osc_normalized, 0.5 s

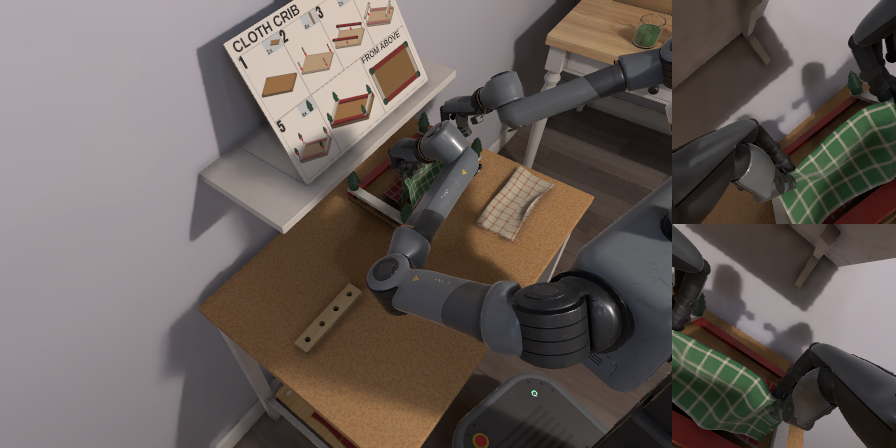R 673 -189 133, 7 6 -100, 99 13 8, 0, tips 17 32 124, 24 48 124, 6 48 125, -14 43 56. L 643 -11 133, 8 -2 -100, -99 -13 -8, 0, tips 16 -34 124, 24 -51 125, 6 -50 126, -14 -43 56. Base. Camera -42 614 1058, 55 -32 -77, -59 -80 -9

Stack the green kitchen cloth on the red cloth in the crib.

[0.027, 0.007, -0.030, 0.000, 0.000, 0.000, 1.00, 0.000, 0.000, 0.000, 0.000, 0.000, 0.000, 0.000, 0.000, 0.000, 0.000, 0.000, 0.000, 0.030, 0.008, -0.035, 0.000, 0.000, 0.000, 0.99, 0.000, 0.000, 0.000, 0.000, 0.000, 0.000, 0.000, 0.000, 0.000, 0.000, 0.000, 0.000, 0.000, 0.000, 0.000]
